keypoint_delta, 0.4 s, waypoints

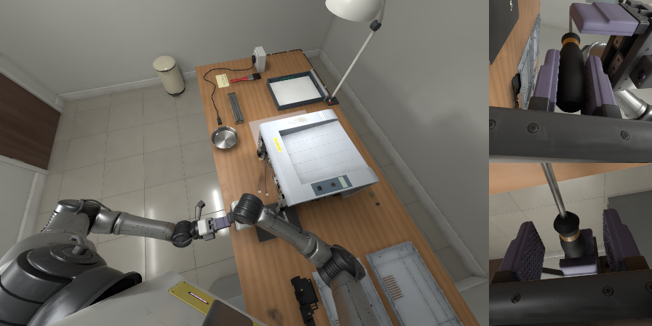R -30 677 62, -24 97 -7, 26 0 -97, 60. L -69 685 50, 97 0 25, 0 -100 1, 24. Base. Head 24 66. Camera 826, 0 91 41, 100 0 0

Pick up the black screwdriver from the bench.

R501474500491500532509500466 L500500500500523500500476501 B500500500 E499500
